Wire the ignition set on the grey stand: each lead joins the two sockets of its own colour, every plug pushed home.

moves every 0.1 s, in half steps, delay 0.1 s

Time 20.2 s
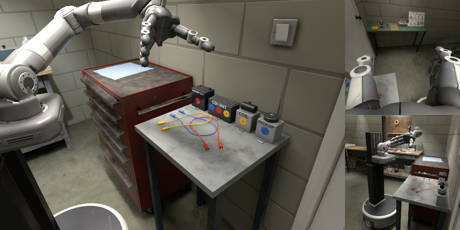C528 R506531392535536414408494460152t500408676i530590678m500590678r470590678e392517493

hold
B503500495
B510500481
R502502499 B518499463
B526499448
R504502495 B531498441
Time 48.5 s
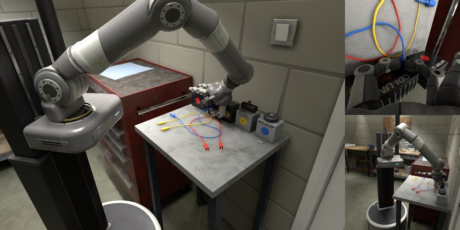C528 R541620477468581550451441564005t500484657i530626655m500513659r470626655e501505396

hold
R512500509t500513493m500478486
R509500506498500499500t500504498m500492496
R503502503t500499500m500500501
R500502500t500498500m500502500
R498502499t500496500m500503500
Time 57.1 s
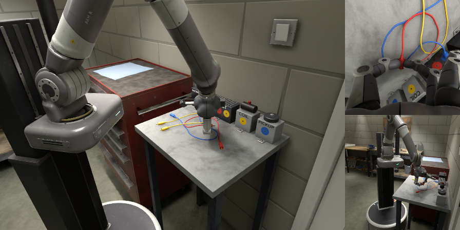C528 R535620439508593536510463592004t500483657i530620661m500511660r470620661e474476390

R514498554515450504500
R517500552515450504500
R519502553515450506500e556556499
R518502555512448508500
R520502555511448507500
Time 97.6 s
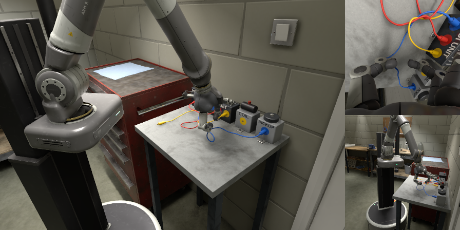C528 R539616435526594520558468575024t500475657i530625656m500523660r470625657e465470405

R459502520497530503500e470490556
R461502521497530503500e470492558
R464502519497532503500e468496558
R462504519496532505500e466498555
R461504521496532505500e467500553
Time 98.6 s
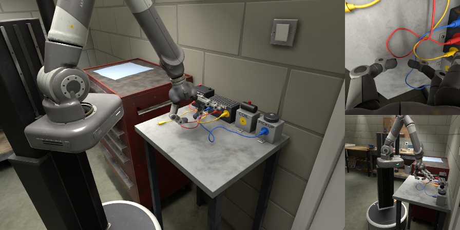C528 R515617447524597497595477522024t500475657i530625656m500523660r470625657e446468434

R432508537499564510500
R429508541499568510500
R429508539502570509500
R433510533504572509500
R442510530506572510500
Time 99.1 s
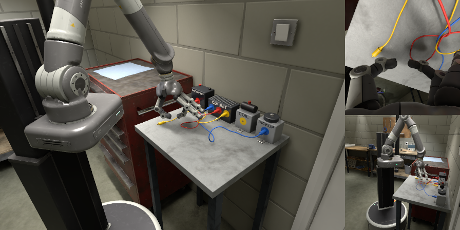C528 R495619457510599486591485461024t500475657i530625656m500523660r470625657e437470445

R451512526506570510500
R466510518506560508500
R481506509507544506500
R493504502505526504500
R498502499502510501500
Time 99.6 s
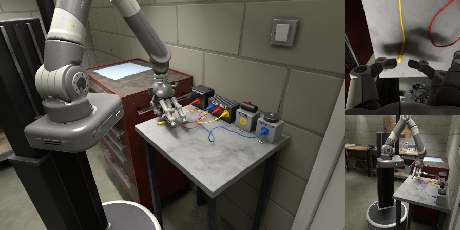C528 R486622462497599489559493420024t500475657i530625656m500523660r470625657e436471448

hold
hold
R498512499
R496526499500502500500
R496534499
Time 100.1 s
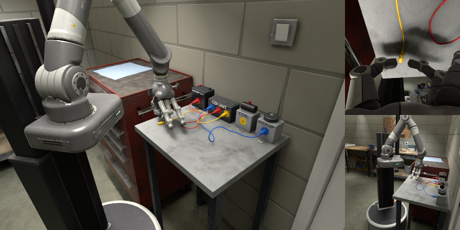C528 R485623462497599490556494417024t500475657i530625656m500523660r470625657e437472448

R498532499
R500524500
R500514500
hold
hold
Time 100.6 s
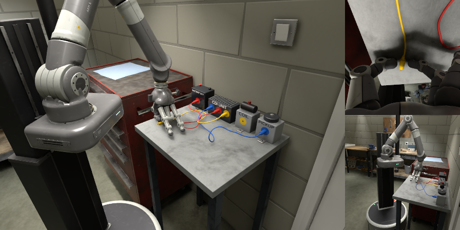C528 R485630462496599490555494417024t500476657i530625656m500523660r470625657e441476453

R501504498t500503502m500495500
hold
Rt500503501m500495500
Rt500503501m500495500
Rm500495500
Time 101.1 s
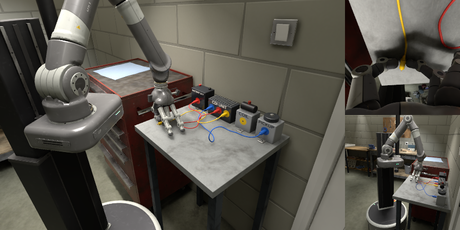C528 R484630462496599491555494417016t500478657i530625656m500518660r470625657e441476453

Rt500503501m500495500
Rt500503501m500495500
R501502498t500499501m500499500
R501498498t500505497i500496503m500489493r500498501
R501490498t500512493i500493506m500479485r500495504
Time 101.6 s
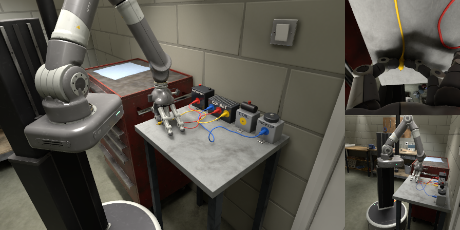C528 R485630462496599490555494417008t500481657i530624657m500512660r470624658e441476453

R501476498t500518489i500493506m500472479r500493506
R500468500t500517490i500492506m500474482r500492506
R500478500t500518490i500492506m500473482r500492506
Ri500492506r500492506
R500500500i500492505r500492505
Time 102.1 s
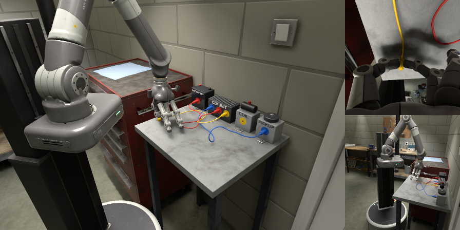C528 R485625462496599490555494417005t500483656i530613666m500511659r470614666e438473449

Ri500492505m500472481r500492505
Ri500509493r500509493
Ri500517488r500517488
Ri500516488r500517487
Ri500510492r500510492
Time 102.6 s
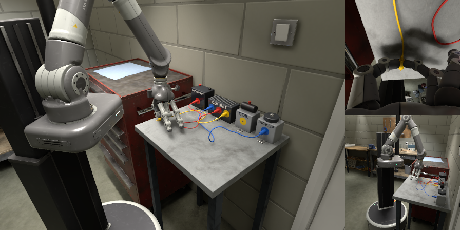C528 R485625462496599490555494417004t500483657i530620661m500511659r470620661e438473449

hold
Ri500504496
hold
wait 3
R502496499498484499500
R507492498496466499500
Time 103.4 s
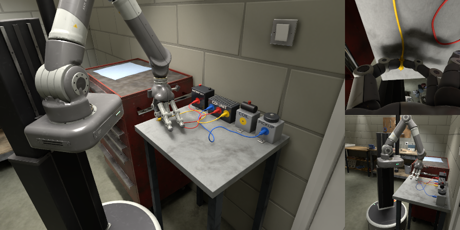C528 R485625462497599490556493418004t500483657i530624658m500511659r470625657e437473449

R516490494497448497500
R528490489496434493500
R540490484496428493500
R544492483496428493500
R551494481496428491500
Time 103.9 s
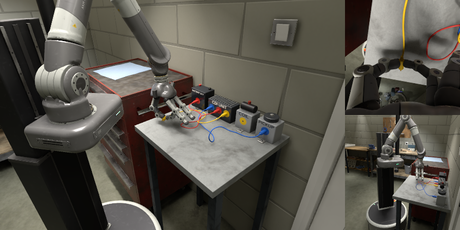C528 R491622460507599487588488455004t500483657i530624658m500511659r470625657e438471446

R553494479499428489500
R554494477501430490500
R554494475500432492500
R551496479502440492500e531494461
R544498483504450493500e530498465
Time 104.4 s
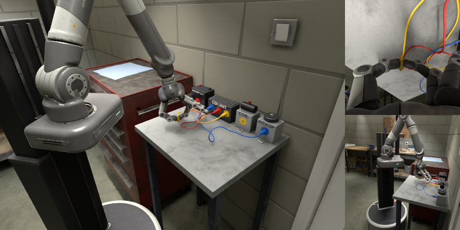C528 R506621454521598496596480521004t500483657i530624658m500511659r470625657e445468437

R540498484502454494500e532498459
R537498485501458496500e535498454
R535498487503462497500e536500452
R532498488505466497500e536500452
R530498488505468497500e535502447
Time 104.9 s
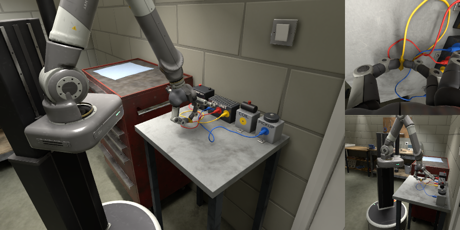C528 R517620451525596508577475559004t500483657i530624658m500511659r470625657e454468426

R530498488503466497500e536504444
R532498488503466497500e537506442
R532498488505466497500e534510443
R530500488504468499500e534512445
R533500486504466499500e534514445
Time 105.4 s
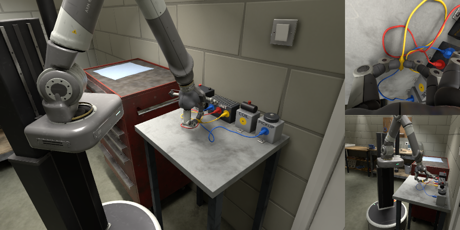C528 R526620448523595519554471579004t500483657i530624658m500511659r470625657e463470412

R542498484505458497500e537520440
R548500484507450498500e544528431
R555500482509444498500
R564500478508436500500
R573500476508430500500
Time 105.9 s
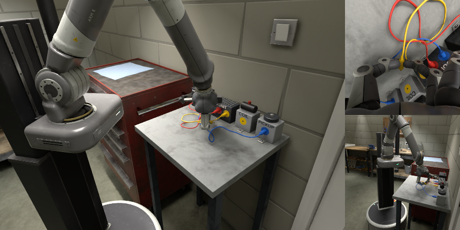C528 R539620443512594533510466593004t500483657i530624658m500511659r470625657e478479391

R574500479510428501500
R573502483510428503500
R571502484509430505500
R563502490507440504500
R549502495504466501500
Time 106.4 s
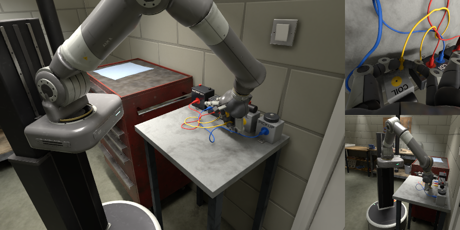C528 R557620439486591540456458579004t500483657i530624658m500511659r470625657e493497380

R532502503502488501500
R514500502
hold
R500498500
hold
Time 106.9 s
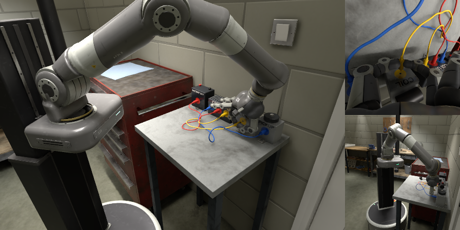C528 R564620438479590539444456570004t500483657i530624658m500511659r470625657e500507381

R501500502
R503500503
R507500504
R509500505
R509498506
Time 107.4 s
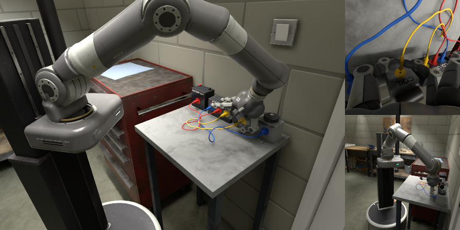C528 R565620439479590539444456570004t500483657i530624658m500511659r470625657e501507382

R507498506
R509500506
R512500508
R514500510
R513500512
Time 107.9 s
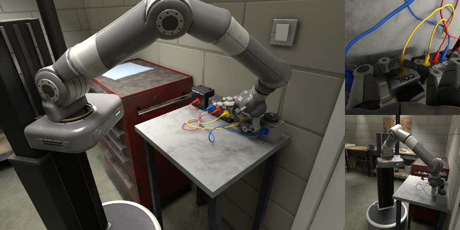C528 R567620440479590539444456571004t500483657i530624658m500511660r470625657e502509383

R517498513
R521500516
R519500515
hold
hold
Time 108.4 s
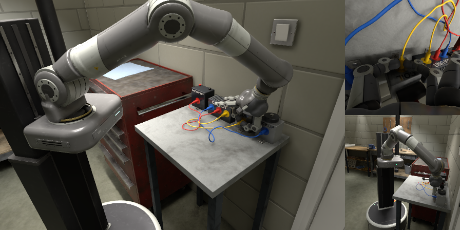C528 R569620441479589539445456571004t500483657i530624658m500511660r470625657e503511385

R511498511t500515491m500474483
R508500508t500507496i500502499m500487493r500501499
R503500505t500499500i500501500m500499500r500501500
R500500500498500499500t500498500m500501500
R498500499t500497500i500499501m500503500
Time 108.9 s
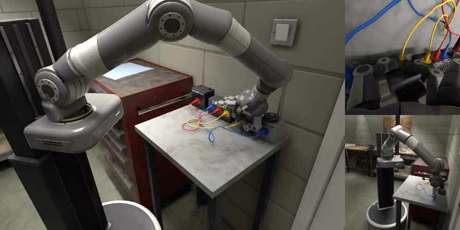C528 R569620441480590540445456571006t500482657i530625657m500511660r470625657e502510384

R497496497t500496500m500504500
R494484486t500491501i500502498m500512500
R488468474t500483502m500519500r500499500e482472491
R481462472t500482508m500524509e476464489
R473462478501500498500t500485509i500503497m500517509e469458485
